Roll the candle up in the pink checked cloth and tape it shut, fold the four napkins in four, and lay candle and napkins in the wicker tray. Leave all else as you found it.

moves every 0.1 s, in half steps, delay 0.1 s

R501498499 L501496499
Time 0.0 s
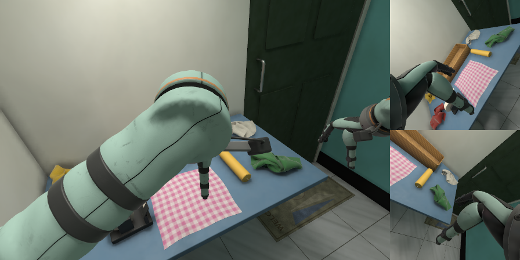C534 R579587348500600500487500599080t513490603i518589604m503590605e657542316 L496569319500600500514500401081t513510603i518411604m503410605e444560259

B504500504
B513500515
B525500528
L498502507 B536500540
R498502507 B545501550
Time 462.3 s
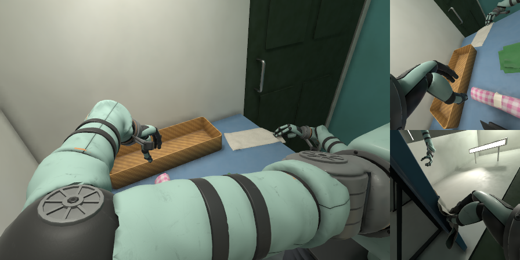C534 R583647447410543512456410492000t512531605i518540605m503539606e636633376 L462591363502600509474509404040t513487604i518434605m503435605e475537269

R497462497502500493500
R494454500503500492500e511502497
R493450498503498489500e523502503
R492448497502498487500e527500508
R489448500502498487500e528498515
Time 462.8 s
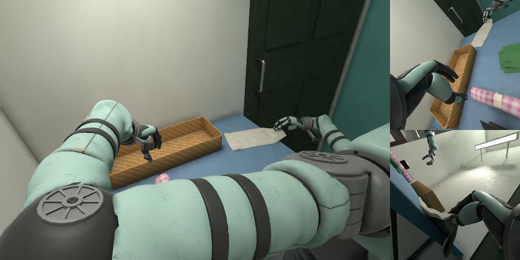C534 R582636447415551512448415491000t512531605i518540605m503539606e639634375 L462592363502600509474509404040t513487604i518434605m503435605e475537269

R487450498503498489500e528494520
R484450498504496487500e529492525
R482448498503496486500e526486530
R480450497503498486500e516484531
R479450498504496487500
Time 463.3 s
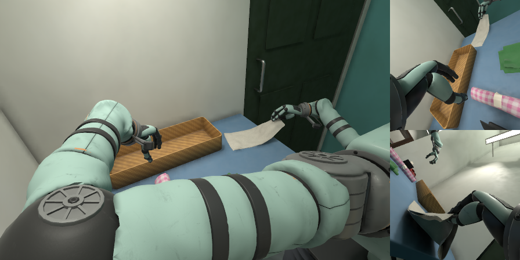C534 R577623447423562512437424487000t512531605i518540605m503539606e647632380 L462591363502600509474509404040t513487604i518434605m503435605e475537269

R476452498504496487500
R475452500504496485500
R473454501504496485500
R473454501506496486500
R473456498506496486500
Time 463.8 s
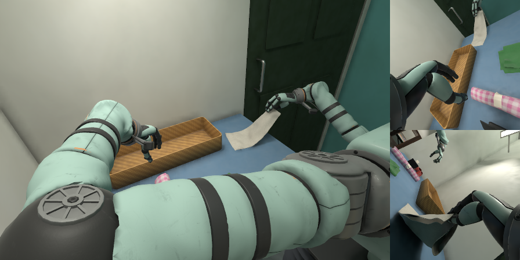C534 R569611447432572512427435481000t512532605i518540605m503539606e647626390 L462592363502600509474509404040t513487604i518434605m503435605e475537269

R470456498504496485500
R469456499504496485500e477464539
R469458499506496486500
R466458499506496486500
R465458501507496485500
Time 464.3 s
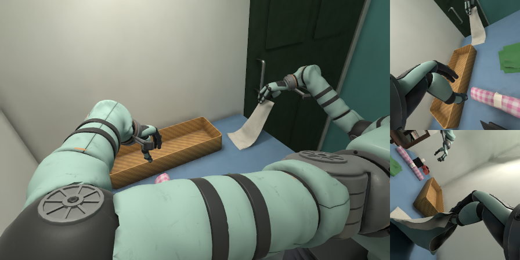C534 R560600447443581514419447475000t512532605i518540605m503539606e642616401 L462592363502600509474509404040t513487604i518434605m503435605e475537269

R465460501507496485500
R465462501506494486500
R463464502506494483500
R462466501507496482500
R460468502509496483500
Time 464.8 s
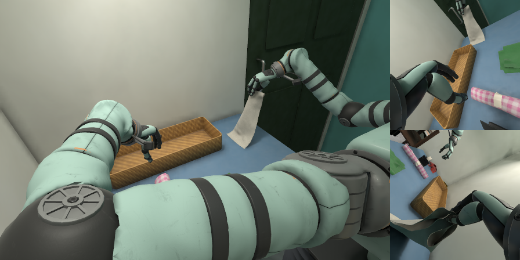C534 R549590448456588516413463468000t512532605i518540605m503539606e634602411 L462591363502600509474509404040t513487604i518434605m503435605e475537269

R460472502507494482500
R458474502509494480500
R456474504509496480500
R456474504509496480500
R459478504510496482500
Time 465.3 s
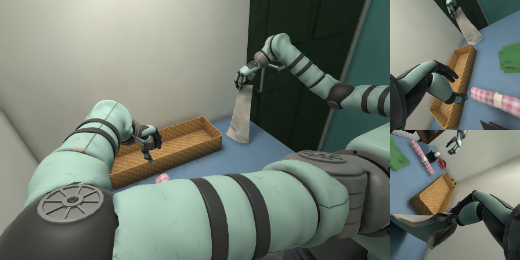C534 R537584449473594521410482461000t512532605i518540605m503539606e621585416 L462592363502600509474509404040t513487604i518434605m503435605e475537269

R467482504510496485500
R477486502507498487500
hold
R501496499
hold
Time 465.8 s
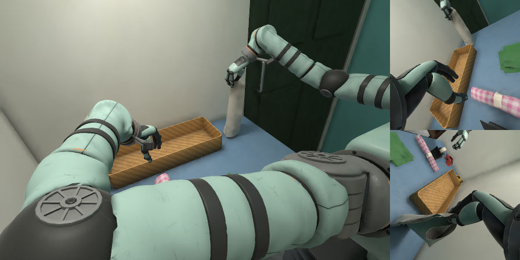C534 R530581450483595526409495458000t512532605i518540605m503539606e611572415 L462592363502600509474509404040t513487604i518434605m503435605e475537269

hold
hold
hold
hold
hold
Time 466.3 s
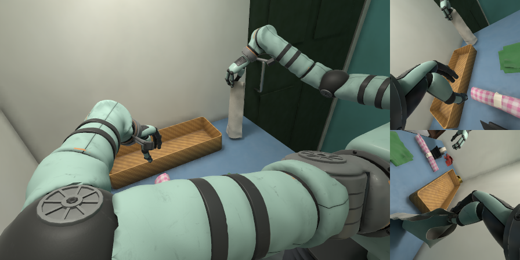C534 R530581451483595526409495458000t512532605i518540605m503539606e611573415 L462592363502600509474509404040t513487604i518434605m503435605e475537269

R504496496
hold
hold
hold
hold
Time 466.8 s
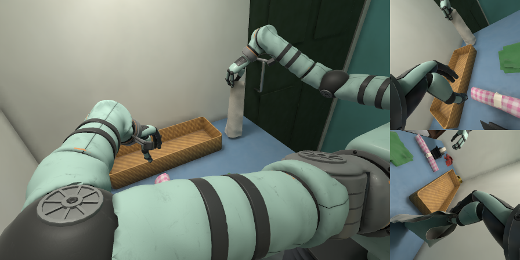C534 R531581450483595526409495458000t512532605i518540605m503539606e611573415 L462591363502600509474509404040t513487604i518434605m503435605e475537269

hold
hold
hold
hold
hold
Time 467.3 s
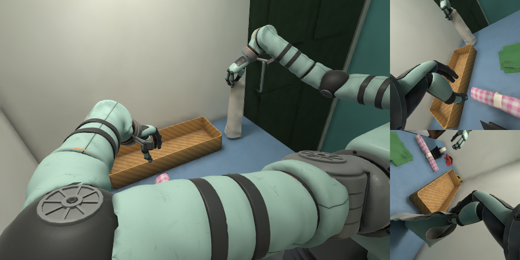C534 R530581450483595526409495458000t512532605i518540605m503539606e611573415 L462591363502600509474509404040t513487604i518434605m503435605e475537269

hold
hold
hold
hold
hold
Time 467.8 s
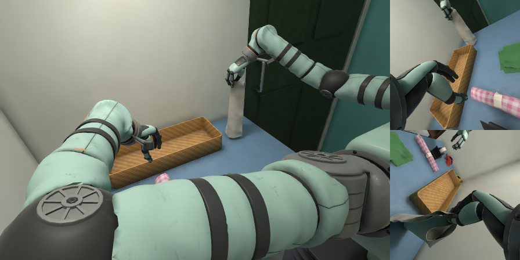C534 R530581450483595526409495458000t512532605i518540605m503539606e611573415 L462591363502600509474509404040t513487604i518434605m503435605e475537269

R504504499501500499500
R504510499501500496500
R506516500501500496500
R508518500
R518516505
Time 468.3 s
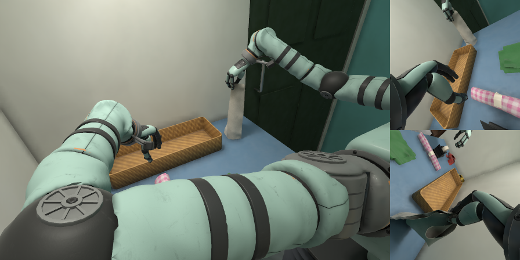C534 R531584451485595527409498458000t512532605i518540605m503539606e611574414 L462591363502600509474509404040t513487604i518434605m503435605e475537269

R528514509499500504500
R531512512498500507500
R531508512497498506500
R531506512497498506500
R531504512496500507500
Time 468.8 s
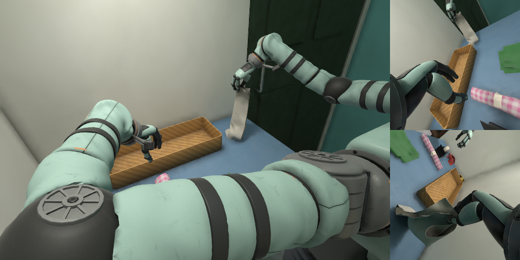C534 R538588454481595525410493458000t512532605i518540605m503539606e617580416 L462591363502600509474509404040t513487604i518434605m503435605e475537269

R532504510497500506500
R532504510497500506500e514518500
R531504512497500506500
R531506512499500504500
R530506510499500504500
